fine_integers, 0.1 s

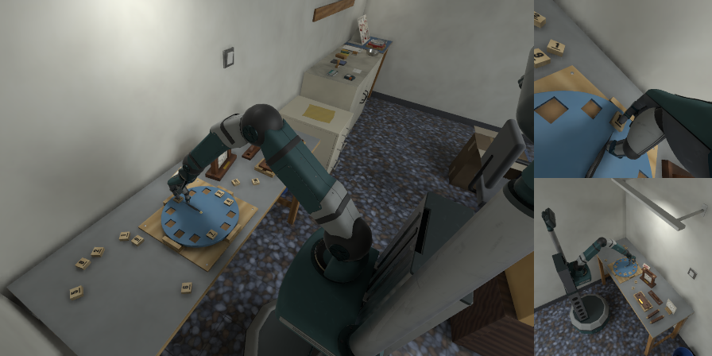R 674 0 63, -12 -4 -99, 99 4 -12, 24, tips 15 18 124, 15 71 125, 7 43 74. Base. Camera 70 435 847, 34 -65 -68, -84 -54 9
67446,-41,6333,-21317,-22236,1749,2391,1482,1835,12436,1504,7140,12483,654,4311,7411,0,0,0

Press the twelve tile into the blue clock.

67326,66,6387,-21180,-22211,1977,3744,1486,1353,12435,1507,8952,12588,650,4316,7427,9,0,4
